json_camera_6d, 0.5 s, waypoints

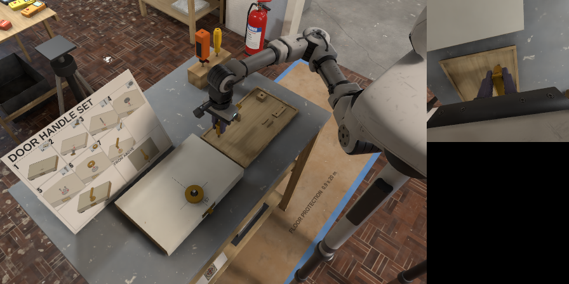R 20 -50 1102, -1 59 81, -78 -51 36, 21. Base. Camera 926, 0 -59 -81
{"arm": {"position": [0.020, -0.050, 1.102], "rotation": [-0.628, 0.622, -0.468, -0.778, -0.512, 0.364], "gripper": 0.021}, "base": [0.000, 0.000, 0.000]}

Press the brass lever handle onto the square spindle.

{"arm": {"position": [-0.004, -0.007, 1.024], "rotation": [-0.168, 0.792, -0.586, -0.986, -0.138, 0.097], "gripper": 0.000}, "base": [0.000, 0.000, 0.000]}
